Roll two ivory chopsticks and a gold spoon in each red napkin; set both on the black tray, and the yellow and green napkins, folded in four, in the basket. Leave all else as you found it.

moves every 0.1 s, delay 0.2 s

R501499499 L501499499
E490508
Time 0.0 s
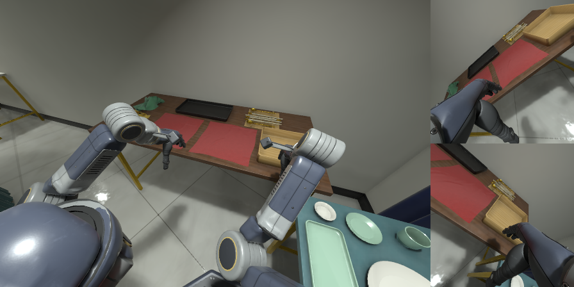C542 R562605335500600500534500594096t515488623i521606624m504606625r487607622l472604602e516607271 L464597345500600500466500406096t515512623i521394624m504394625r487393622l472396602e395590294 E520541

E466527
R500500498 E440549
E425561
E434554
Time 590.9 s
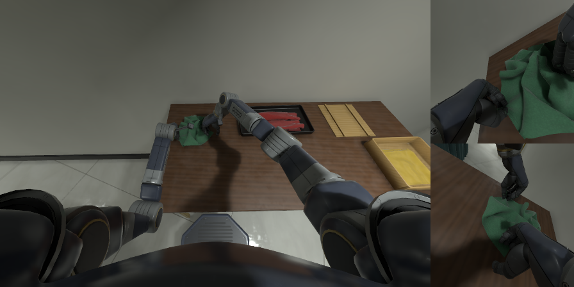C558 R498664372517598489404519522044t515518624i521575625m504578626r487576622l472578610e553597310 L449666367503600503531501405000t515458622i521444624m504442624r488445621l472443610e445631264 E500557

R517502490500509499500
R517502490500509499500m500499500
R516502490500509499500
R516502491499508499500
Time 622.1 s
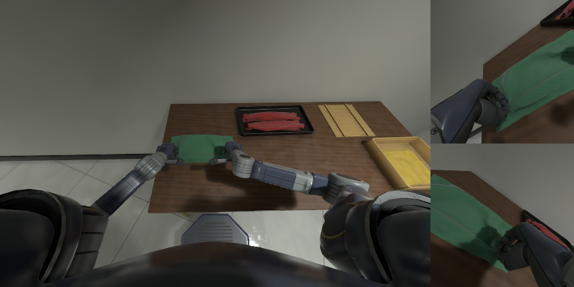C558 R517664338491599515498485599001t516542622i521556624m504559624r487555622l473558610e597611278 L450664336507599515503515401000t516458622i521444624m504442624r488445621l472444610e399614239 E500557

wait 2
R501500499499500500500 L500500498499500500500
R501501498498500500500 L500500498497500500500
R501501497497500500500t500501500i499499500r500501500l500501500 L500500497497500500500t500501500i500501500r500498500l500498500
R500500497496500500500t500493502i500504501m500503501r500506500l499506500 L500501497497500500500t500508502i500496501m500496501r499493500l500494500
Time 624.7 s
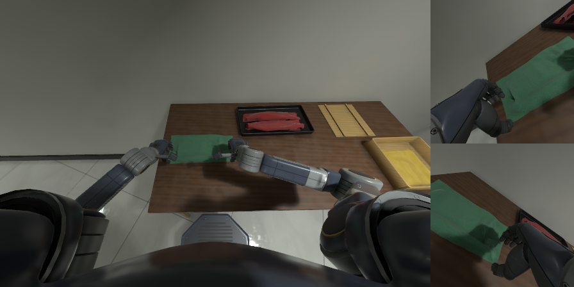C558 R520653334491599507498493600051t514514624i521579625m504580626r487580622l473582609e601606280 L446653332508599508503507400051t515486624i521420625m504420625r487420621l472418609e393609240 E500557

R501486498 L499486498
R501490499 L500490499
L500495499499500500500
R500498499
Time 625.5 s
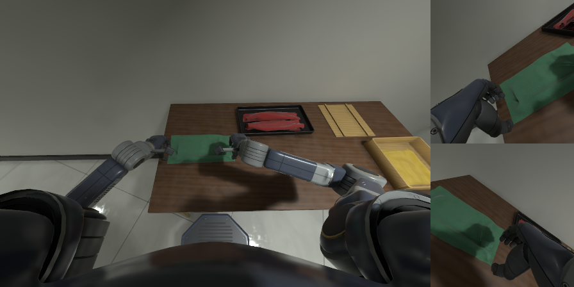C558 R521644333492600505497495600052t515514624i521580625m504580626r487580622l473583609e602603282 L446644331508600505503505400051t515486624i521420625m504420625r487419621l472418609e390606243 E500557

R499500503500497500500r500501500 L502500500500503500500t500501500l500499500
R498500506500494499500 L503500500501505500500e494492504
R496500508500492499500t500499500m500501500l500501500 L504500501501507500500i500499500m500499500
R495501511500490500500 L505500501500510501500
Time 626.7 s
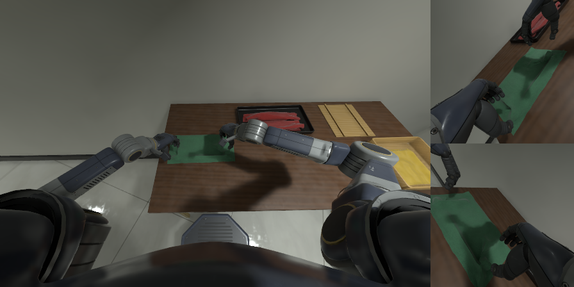C558 R514646346493600500456496590054t515512624i521581625m504582626r487582622l473584609e603590292 L452646333506600502463504407054t515488624i521419625m504419625r487418621l472416609e383594253 E500557

R489502516500481499500t500499500i500501500l500501500 L511502501500517501500t500501500m500499500l500499500
R488502515500482500500 L511502502500517501500
R489502513500483500500r500501500 L512502502500517500500i500499500r500499500
R489502510500484500500 L512502502500515500500
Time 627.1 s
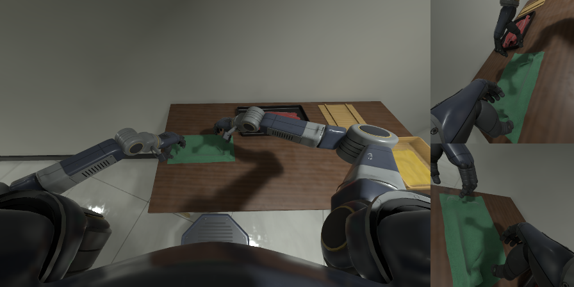C558 R509647355495600498430498572056t515511624i521582625m504582626r487583622l473585609e599582300 L457647334504600500437503422056t514488624i521418625m504418625r487417621l472415609e380585261 E500557

R489502507501485500500t500499500m500501500e485501510 L511502501500514501500
R488503504501486500500 L512503501500514501500
R488503504500486500500i500501500r500501500 L513504501500514501500t501501500m500499500r500499500
R487505504500486500500 L514504501501515500500
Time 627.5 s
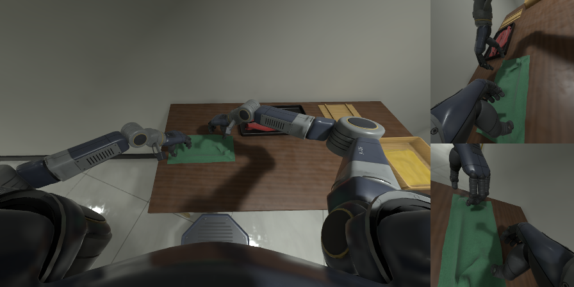C558 R504648359496600497416498554057t515511624i521583625m504583626r487583622l473586609e593580305 L462648335503600499421502439056t514489624i521417625m504417625r487417621l472415609e381581270 E500557

R486506504500486500500t500499500l500501500 L515505501501515500500i500499500l501499500e510503518
R485506503500485499500 L516506501501516501500
R484507503500485499500m500501500 L517507501501516501500t500501500m500499500l500499500
R484507503501485500500 L517507501501515500500
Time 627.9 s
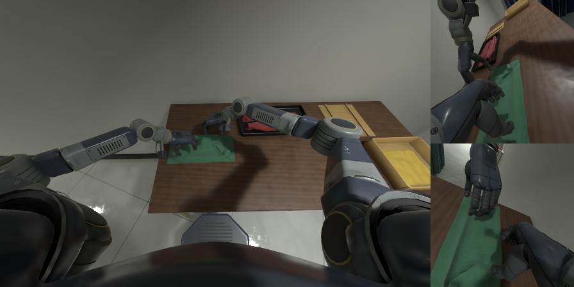C558 R498651361497600495406498535059t515510624i521583625m504583626r487584622l473586609e585584308 L468651336502600499409501458058t515489624i521417625m504417625r487416621l472414609e385582277 E500557

R485507502501486500500 L516507501501514500500
R486507502500488500500 L516507501500514500500
R486508502500489500500i500501500r500501500 L515508501500513500500r500499500
R488508502500490500500 L513508501501510500500
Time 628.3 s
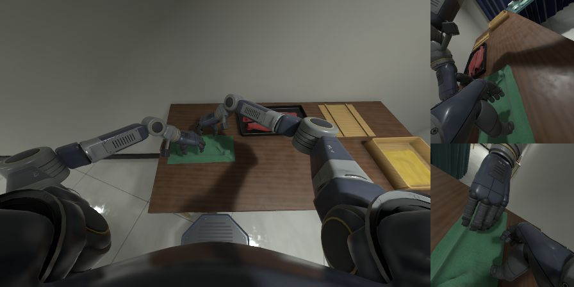C558 R491654363498600495401499514059t515510624i521583625m504584625r487584622l473587609e573587311 L475654337501600499402501480059t515490624i521416625m504416625r487416621l472413609e391585284 E500557

R489508501501492500500 L512508500501508500500
R491507499501494500500 L510507500501506501500e510502511
R494507498500496500500 L507508499501504501500e508502508
R497507499 L505508499e506504504
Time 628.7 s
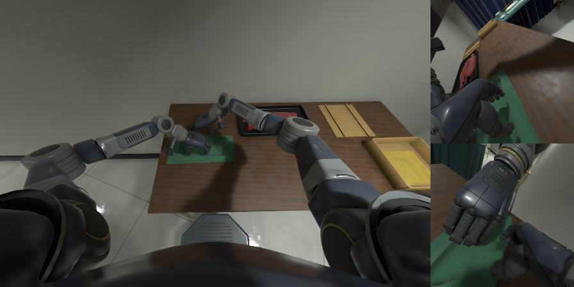C558 R485658364499600495400499500060t515510624i521584625m504584625r487585622l473587609e562589313 L481658337501600500400501495059t515490624i521416625m504416625r487415621l472413609e397589290 E500557

R498508499 L504508499e505505502
R498508499 L503508499e505505501
R498508499 L502508499e505505501
R499507499 L502508499500500500500
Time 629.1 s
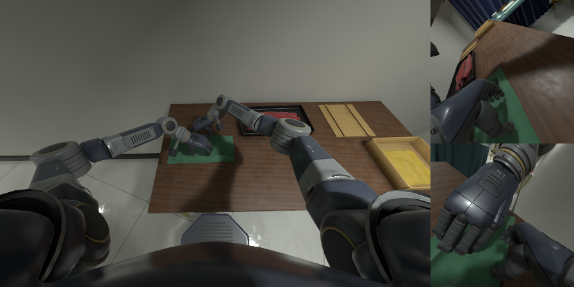C558 R483661364499600495400499497060t515510624i521584625m504584625r487585622l473587609e557590313 L483661338501600500400501497059t515490624i521416625m504416625r487415621l472413609e399590292 E500557

R500507499 L502507499
R501506499 L501506499
R501505498 L500505499
R501503498 L501504499
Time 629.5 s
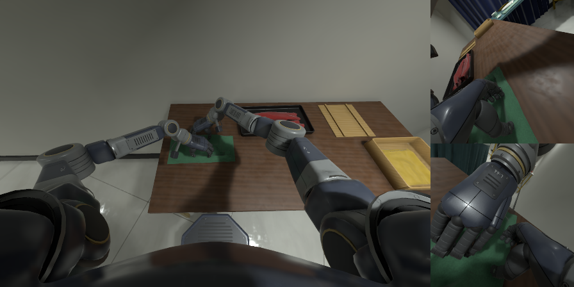C558 R483665364499600495400499497060t515510624i521584625m504584625r487585622l473587609e554591313 L483665338501600500400501497059t515490624i521416625m504416625r487415621l472413609e401592292 E500557

R501502498 L501503499
Li500499500
R501502499 Lt500500501
Rt500499500m501501500 Lm500499501
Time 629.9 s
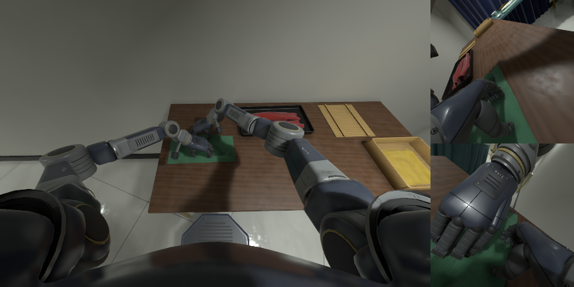C558 R483666365499600495400499498060t515509624i521584625m504584625r487585622l473587609e553592313 L483666338501600500400501497060t515491624i521416625m504416625r487415621l472413609e401593292 E500557

hold
Rt500501500r500497500l500497500 Li500501500r500503500l500503500
R501502498t500505500i500497500m500499500r500494500l500494500 Lt500495500i500503500m500501500r500506500l500506500
Rt500510500i500495500m500497500 Lt500491499i500505500m500502499
Rt501513499i500494500m500496500 Lt500487499i500506500m500503500
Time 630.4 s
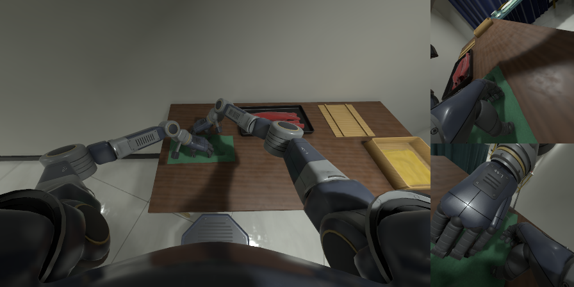C558 R482666365499600495400499498060t515509624i521584625m504584625r487584622l473586609e552592313 L483666338500600500400500497060t515491625i521416625m504416625r487416621l472414609e401593292 E500557

Rt501512499i500495500m500496500r500497500l500498500 Lt500488499i500506500m500504500r500503500l500502500
Rt500509499i500495500m500495500r500495500l500496500 Lt501490499i500507500m500504500r500504500l500504500
Rt500504500m500495500r500494500l500494500 Lt501495500m500504500r500505500l500505500
Rt500501500i500497499m500495500r500495500l500495500 Lt500498500m500504500r500505500l500505500
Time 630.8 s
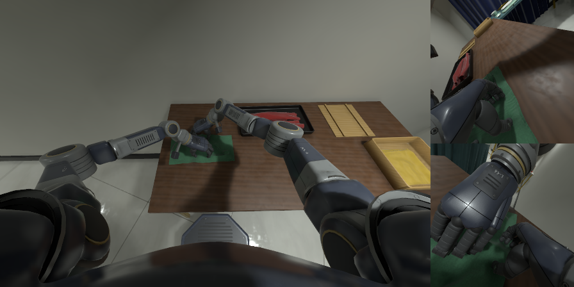C558 R482666365499600495400499497045t516520624i521578625m504581625r487579622l473580609e552592313 L483666338500600500400500497047t515482624i521421625m504419625r487421621l472420609e401593292 E500557

Rm500496500r500496500l500496500 Li500503500r500505500l500504500
Rt500499500i500499500 Lt500501500r500502500
Rt499496501i500502501m500500501r500502500l499502500 Lt500503500i500499500m500499500r500498500l500498500
Rt499494501i500504501m500503501r500506500l499506500 Lt500506501i500497500m500498500r500494500l500494500
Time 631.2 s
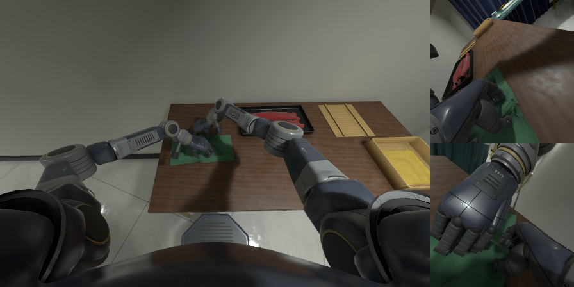C558 R482666365499600495400499497037t516523624i521574625m504576625r487572622l473574609e552592313 L483666338501600500400501497038t515478624i521425625m504424625r487428621l472426609e401593292 E500557

Rt499493501i500504500r500507500l500507500 Lt500507501r500493500l500493500
Rt500493501m500504501 Lt500507501i500497500
Rt500493500 Lt500507501i500497501r500498500
Rt500494500m499503500 Lt500507500
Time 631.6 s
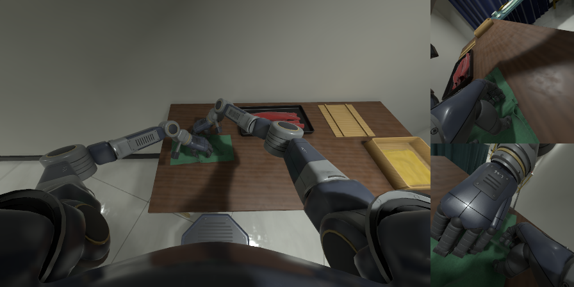C558 R482666365499600495400499497042t515520624i521577626m504576625r487577622l472579609e552592313 L484666338501600500400501497042t515480624i521424625m504423625r487423621l472421609e401593292 E500557

Rt500495500m499503500 Lt500507500i500498500
Rt500503500i500499500m499500500r500494500l500494500 Lt500498500i500501500r500506500l500506500
Rt500509499i500497500m500497500 Lt500490499i500504499m500501500
Rt500513499i500494500m501496500 Lt501486499i500507499m500502500
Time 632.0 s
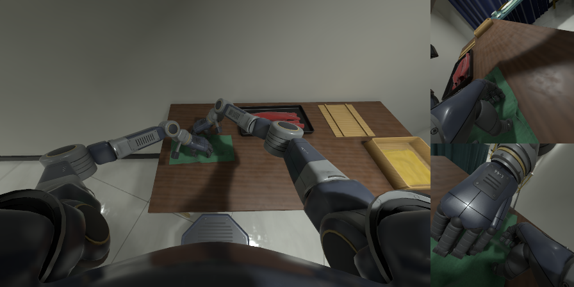C558 R482666365499600495400499497048t515515624i521578625m504578625r487578622l473580609e552592313 L484666338501600500400501497049t515486624i521422626m504422625r487421621l472419609e401593292 E500557

Rt501512499 Lt501487499
Rt501509499i500495500m500496500r500497500l500497500 Lt501491499i500505500m500503500r500502500l501502500
Rt500505499i500496499m500496500r500496500l500496500 Lt500494499i500504500m500504500r500503500l501503500
Rt500504499i500496499m500495500r500496500l500496500 Lt500495499i500505500m500504500r500504500l500504500
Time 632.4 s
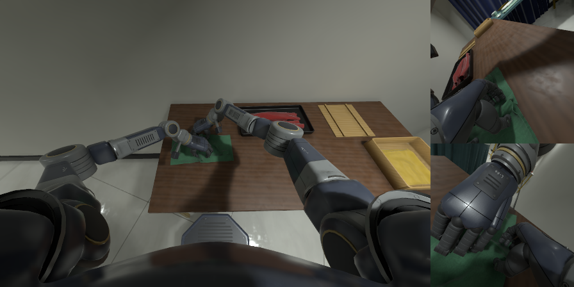C558 R482666365499600495400499497034t516526623i521573625m504575625r487573622l473575609e552592313 L483666338501600500400501497034t515474623i521427625m504424625r487427622l472425609e401593292 E500557

Rt500501500r500497500l500496500 Lm500503500r500504500l500504500
Rt500501500r500498500 Lt500497500i500504500m500503500r500503500
Rt500503500i500498500m500497500r500498500 Lt500497500i500504500m500503500r500503500l500502500
Rt500504499i500497500r500498500l500499500 Lt500497500i500504500l500502500
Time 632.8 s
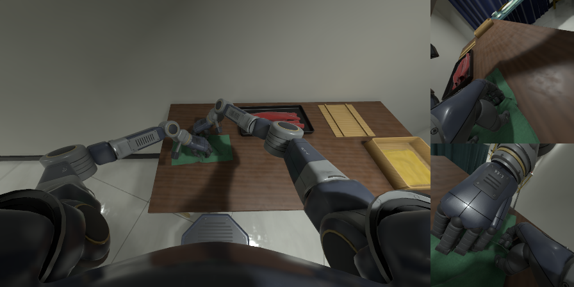C558 R482666365499600495400498497024t516531623i521568624m504570624r487568622l473570609e552592312 L484666338501600500400501497023t516468622i521431625m504428625r487431621l472429609e401593292 E500557

Rt500505499m500497500r500498500l500498500 Lt500496499i500505499m500503499r500503500l500503500
Ri500497500r500498500 Lm500503500r500503500l500503500
Rt500503500m500498501r500498500l500498500 Lt500497499i500504499l500503500
Rt500503500i500497500m500498501r500498500l499498500
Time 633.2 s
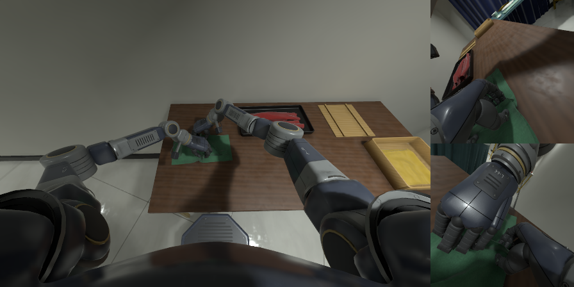C558 R482667364499600495400499497017t516534622i521566624m504567624r487565622l473568609e552592312 L484666338501600500400501497016t516464622i521434625m504432624r487435621l472432609e401594292 E500557

Rr500498500l499497500 Lt500498500i500503500m500501500r500501500
Rt500503500i500497500m500497500r500497500l500497500 Lm500501500l500501500
Rl500497500 Lt500498500m500502500r500501500
Rt500503499i500498499m500497500r500497500 Lt500498500i500502500r500502500l500502500
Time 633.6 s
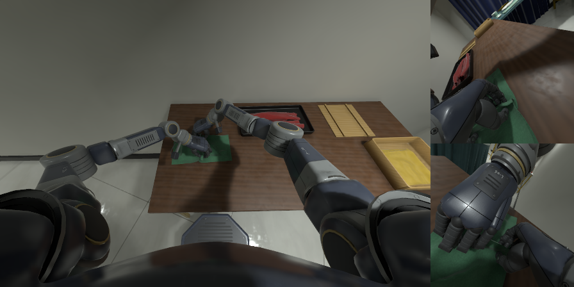C558 R482666364499600495400498497011t516538622i521563624m504565624r487563622l472565609e553592312 L484666338501600500400501497011t516462622i521437624m504434624r487437621l472435609e401594292 E500557

Rt500503499i500497499m500497500l500498500 Lt500498500i500503500m500502500
Rr500498500l500498500 Lt500498500m500502500r500502500l500502500
Lt500498500i500503500m500502500r500502500
Rr500499500 Lt500498500m500502500r500502500l500502500
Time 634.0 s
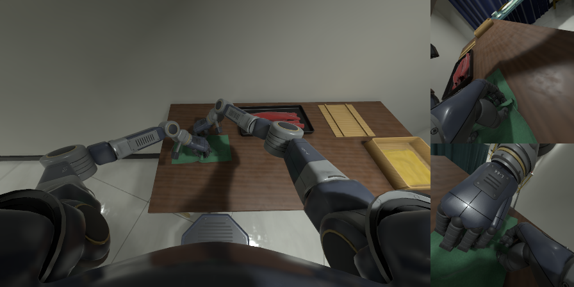C558 R482667364499600495400499497005t516541621i521560624m504561624r487560622l472562609e552592312 L484666338501600500400501497008t516460622i521439624m504436624r487439621l472437609e401594292 E500557

Rl500499500 Lt500497499i500503499m500502500r500502500
Rt500501500r500499500 Lm500502500r500502500l500502500
Lt500501500i500501500m500501500
Lt500503501
Rt500500501 Lt500504502i500499501m500499501
Rt499499501i500500501m500500501 Lt500504502
Rt499498501r500499500l500499500 Lr500501500l500501500
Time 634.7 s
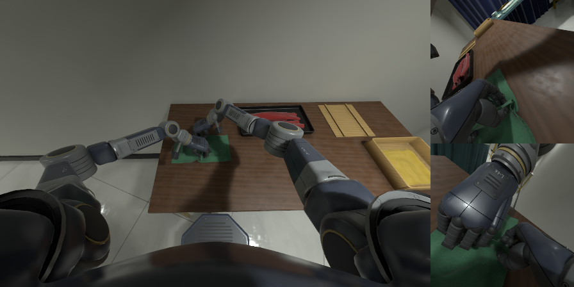C558 R482667364499600495400499497003t516542621i521558624m504560623r487558622l472560609e552592312 L484666338501600500400501497004t516459622i521442624m504439624r487442621l472440609e401593292 E500557

Rr500498500
Rt500497501l500498500 Lr500501500
Rt500497501i500501501 Lt500503501r500501500l501501500
Rt500497501i500502501
Ri500501500r500499500 Lm500500501
Rt500503499i500499499m500498500 Lt500498499i500501500m500501500
Rt500508498i500496499m500497500 Lt501493498i500504499m500502499
Rt500508497 Lt501492497m500503499
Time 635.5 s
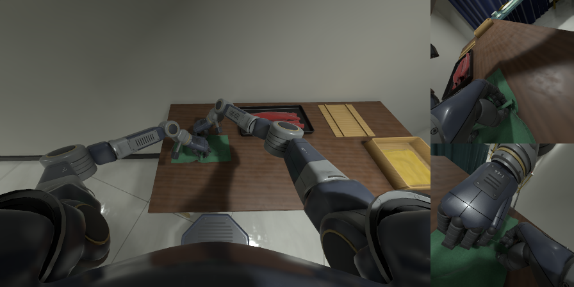C558 R482666365499600495400499497005t516539623i521558625m504559624r487556622l473557609e552592312 L484666338501600500400501497006t516461623i521441624m504439625r487444622l473442609e401593292 E500557

Rl500499500
Rt501507498i499496499m500498500r500499500 Lt500495498i499504499r500501500
Rl500499500 Ll500501500
hold
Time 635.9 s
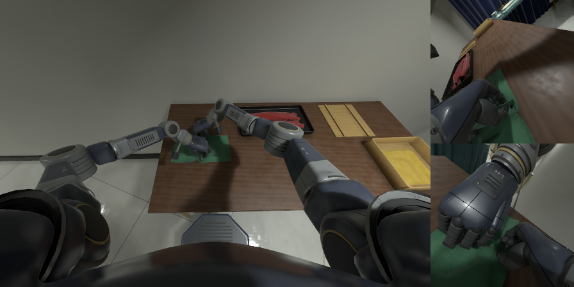C558 R482666364499600495400499497000t516542622i521557624m504557624r487555622l473557609e552592312 L484666338501600500400501497000t516457622i521443624m504441624r487444622l473442609e401593292 E500557

Ri500495499m500498500r500499500l500499500
Lt501495499i500504499
Rt501508497r500499500l500499500
Ri500495498m500497499r500498500l500499500
R502500499l500499500 L500501499t501494498m500502500r500501500l500501500
R502499499 L500500499i500505499
R501498499 L500498499
R501496499 L500497499m500502499r500501500
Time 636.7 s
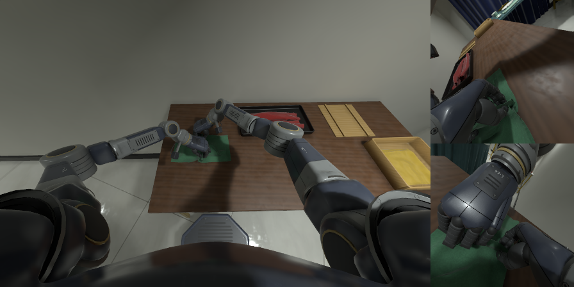C558 R482666365499600495400499497000t516542623i521557625m504556624r487553622l473555609e553592312 L484666338501600500400501497000t516457622i521443625m504441624r487445622l473443609e401593292 E500557

R501495498 L500495499t501493498i500506498m500502499l500501500
R501494498 L500494499r500501500
R501494499 L501494499
R501492499 L501493499m500502500r500501500
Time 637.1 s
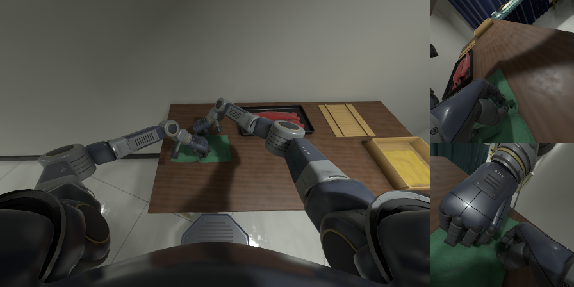C558 R483665364499600495400499497000t516542623i521557625m504556624r487552622l473555609e554592312 L483665338501600500400501497000t516457622i521443625m504443624r487446622l473444609e401593291 E500557

R501491498e503494503 L501492499
R501489498 L500490499
R500488498 L500488498t500493497m500503499l500501500
R501487499 L501486498i499507498e497491503
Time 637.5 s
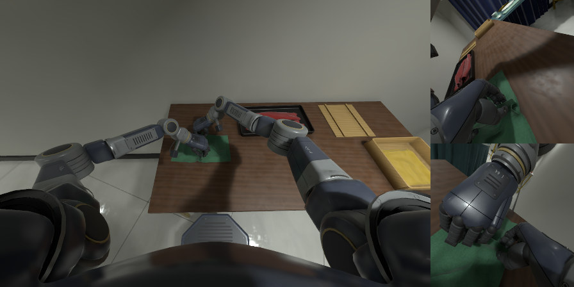C558 R483663364499600495400499497000t516542623i521557625m504556624r487552622l473555609e555590313 L483663338501600500400501497000t516457623i521443625m504443625r487447622l473445609e400591292 E500557

R501486498 L501486499e498491504
R501487498 L501488499e499494503
R501488499 L500489499r500501500e499495502
R501491499 L500491499t501492497
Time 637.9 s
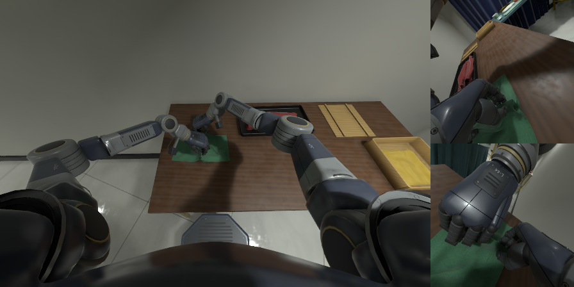C558 R483657364499600495400499497000t516542623i521557625m504556624r487552622l473555609e558588314 L483657338501600500400501497000t516457623i521443625m504444625r487447622l472446609e399588293 E500557

R500494499 L501494499
R500496499 L501497499
hold
R501499498
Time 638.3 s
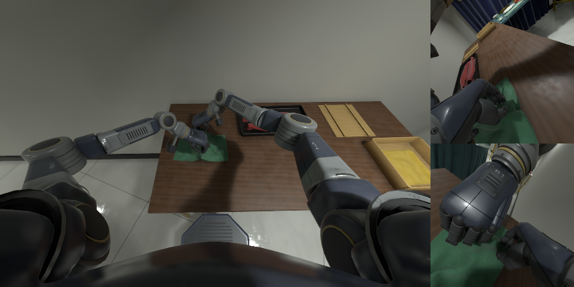C558 R483653364499600495400499497000t516542623i521557625m504556624r487552622l473555609e559586315 L483653338501600500400501497000t516457623i521443625m504444625r487448622l472446609e398586293 E500557

hold
hold
hold
R501502499 L500502499
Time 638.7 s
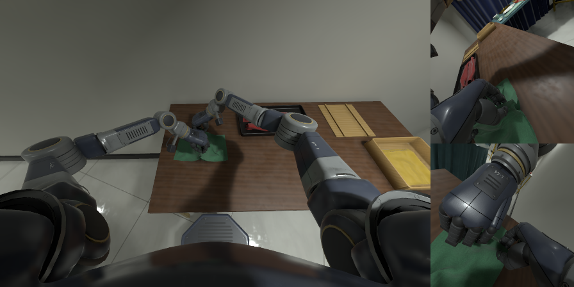C558 R483653364499600495400499497000t516542623i521557625m504556624r487552622l473555609e559586315 L483653338501600500400501497000t516457623i521443625m504444625r487448622l472446609e398586293 E500557

R501504499t500505499i500497499m500499500r500502500l500502500 L501504499t500495498i500504498m500500499r500498500l500498500
R500505498t500497500i500501500m500503500r500507500l499506500 L501505499t500504500i500499499m500497500r500493500l500493500
R500505498t499491501i500504500m500505500r500509500l500507500 L501505499t499509502i500496500m500496501r500491500l500492500
Rt499484501i500511500m500511500r501510499l500511500 Lt499517502i500489501m500490501r500486500l500488500
Ri500510501m500509501r500510500l500509500 Li500490501r500490500l500490500
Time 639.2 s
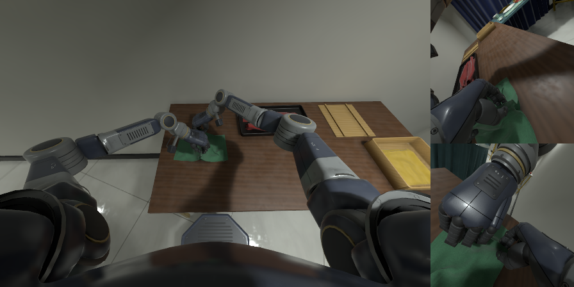C558 R483655364499600495400499497002t516541623i521557625m504557625r487555622l473557609e559587314 L483655338501600500400501497000t516458622i521443625m504442624r487445622l472443609e398587293 E500557

Rt500493501r500507500l500507500 Lt500508500i500494500
hold
R501499499
Rt500498500i500502500m500502500r500503500l500503500 L500499499t500503500i500497500m500497500r500497500l500497500
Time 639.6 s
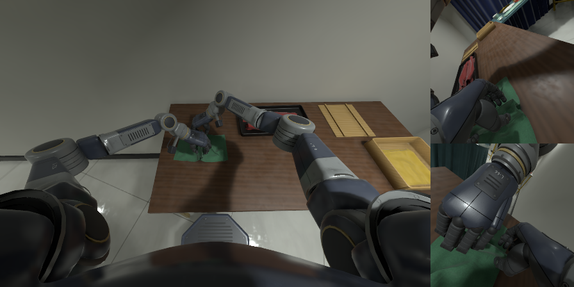C558 R483655364499600495400499497027t515526624i521568626m504567625r487567622l473569609e558587314 L483656338501600500400501497026t515474624i521433626m504433625r487432622l472431609e398587293 E500557

R501498499t500494500i500506500m500506500r500506500l500506500 L500498499t500506500i500494500m500494500r500494500l500494500
R501497499t500498500i500502500m500502500r500502500l500503500 Lt500504500i500497500m500496500r500496500l500496500
R501497499t500494500i500506500m500506500r500506500l500506500 L501497499t500506500i500495500m500494500r500494500l500494500
R501496498r500504500 L501496499i500496500r500496500
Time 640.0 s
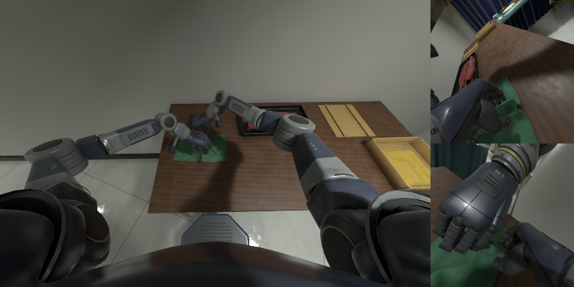C558 R483655364499600495400499497035t515522625i521572626m504571625r487572622l473574609e559587314 L483655338501600500400501497034t515478624i521428625m504428625r487428622l472426609e398587293 E500557

R502492498 L500492499
R503488498 L498489499
R504485498 L497485499
R505483499 L496482499e496490501
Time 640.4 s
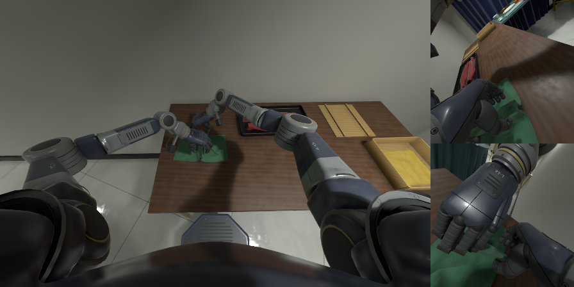C558 R483653364499600495400499497043t514518625i521576626m504576625r487576622l473578609e560586314 L483653338501600500400501497043t515482624i521424625m504424625r487423622l472421609e398587293 E500557

R506484499 L495484499e495490500
R508489498i500499500 L494489499m500501500e496494499
R511495497e510496500 L492496500e497499497
R512500494t501501500m500499500r500499500l500499500 L488500502t500499500r500501500l500502500e497502495
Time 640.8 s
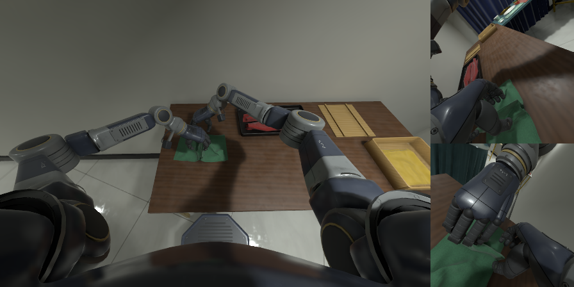C558 R485646364499600495400499497044t514518625i521576626m504576625r487576622l473579609e563584315 L481646338501600500400501497044t515482624i521424625m504424625r487423622l472421609e396583292 E500557

R516503490i500499500 L484504504499500500500t501494500i500503500m500501500e497504494
R520506487r500498500l500497500 L480506506498500500500t500497500m500502500r500503500l500502500e497504494
R523507486501500500500t500506499i500496499m500499499 L478507507t500497500r500502500e498504495
R523508484t500503500i500497500m500497500r500498500l500498500 L478507507499500500500t500500501i500501500m500502500r500502500l500502500e499505496
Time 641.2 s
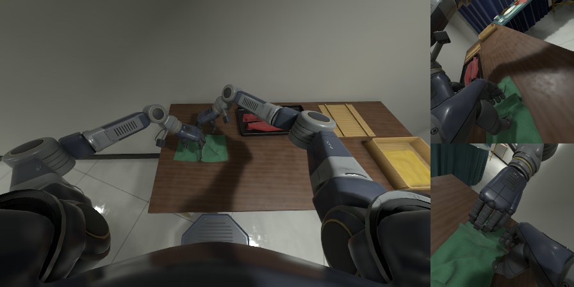C558 R491647361499600495400499497042t515518625i521575626m504575625r487576622l473578609e570583314 L475647339501600499400501497039t515479624i521425625m504425625r487424622l472423609e394583290 E500557

R521507484t500504500i500497500m500499500 L479507507499500500500t500497500i500502500e499504497
R518506486t500499500i500499500m500498500r500498500l500499500 L481507507499500500500t500501500i500501500r500501500e500502499
R514505490t500499500r500499500 L486505505499500500500t500500499m500501500r500501500
R509503493i500501500 L491503503t500501500
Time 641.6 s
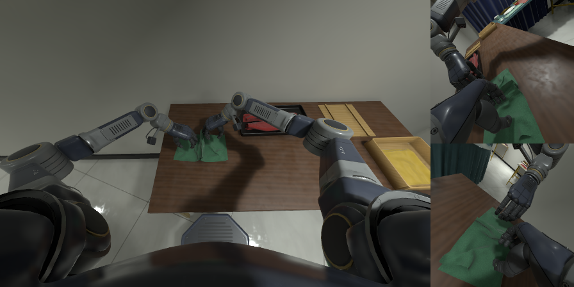C558 R500650355499600496400499497035t515523625i521571625m504573625r487573622l473575609e581586309 L465650343501600497400501497035t515478625i521428625m504427625r487426622l472425609e392585287 E500557

R505501496500500500500
hold
L500499499
hold
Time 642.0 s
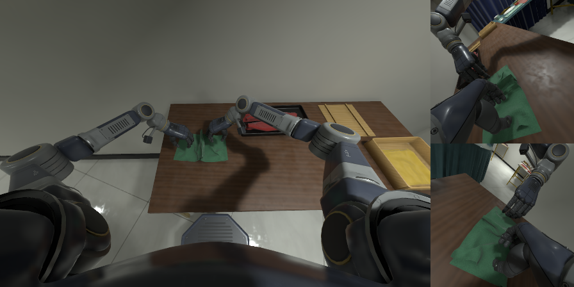C558 R504652353499600496400499497036t515521624i521572625m504572625r487573622l473575609e585588307 L462652344501600496400501497036t515479624i521428625m504428625r487427622l472425609e392585287 E500557

R500499499t500499500i500501500m500501500r500501500l500501500 L501499499t500501500i500499500m500499500r500499500
R498498502 L503498497
R494496505t500497500i500503500m500503500r500503500l500503500 L506496495t500503500i500497500m500497500r500497500l500497500
R490493509 L510493493501500500500
R486491513t500496500i500504500m500504500r500504500l500503500 L514492491502500500500t500504500i500497500m500496500r500497500l500496500
R483491515 L517491490i500497500
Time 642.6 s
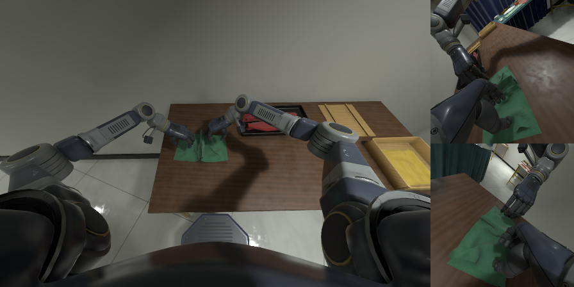C558 R502651354499600496400499497039t515520624i521574625m504574625r487574622l473576609e584587308 L463651343501600496400501497038t515480624i521427625m504427625r487426622l472424609e392585287 E500557

R482492515499500500500t500497500i500502500r500503500l499503500 L518491491502500500500t500503500i500497500m500497500r500497500l500497500
R482493512i500501500m500501500 L518493492e503495507
R483494509l500501500 L518495493
R484498505 L518498495
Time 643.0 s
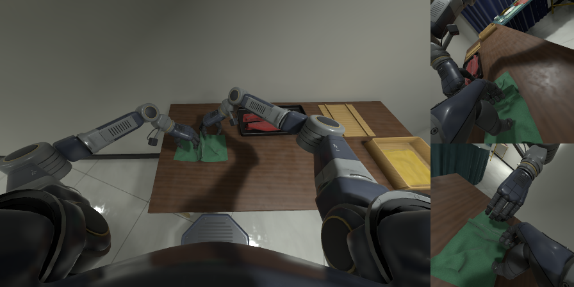C558 R495648361499600495400499497046t515516624i521577625m504578625r487578622l473580609e574585312 L469647340501600499400501497046t515484624i521423625m504423625r487423622l472420609e392584287 E500557

R484500502 L517501497
R484502501e482497504 L517503498
R486504501 L516504498
R489505500 L513505498
